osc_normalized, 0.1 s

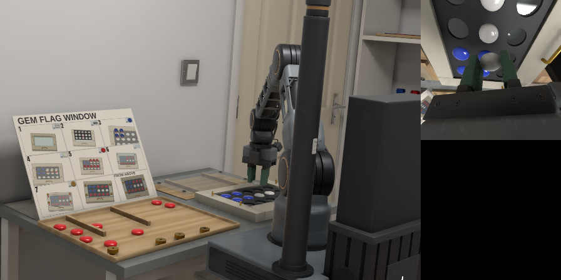R 447 -258 82, 0 1 -100, -94 -34 0, 31. Base. Camera -876 1197 561, 72 -67 -18, -67 -74 7

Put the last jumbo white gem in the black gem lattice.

[0.011, -0.164, 0.000, -0.002, -0.005, -0.029, 0.43, 0.000, 0.000, 0.000]
